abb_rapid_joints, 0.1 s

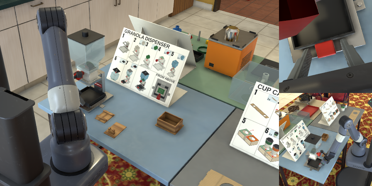R joints -49 41 109 -64 27 114, 404 256 40, 49 -7 -87, -13 -99 0, 58. Torso joints 429. Base. Camera -583 -626 991, 72 39 -57, 50 -86 4
MoveAbsJ [-49.1,40.6,109.2,-63.8,27.5,113.9], vmax, fine, tool0;
g_MoveTo 58.3;
Set_torso [428.7];
Set_base [0.0,0.0,0.0];

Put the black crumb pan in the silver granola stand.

MoveAbsJ [-52.1,36.8,111.2,-60.7,30.2,112.9], vmax, fine, tool0;
g_MoveTo 80.3;
Set_base [0.0,0.2,0.0];
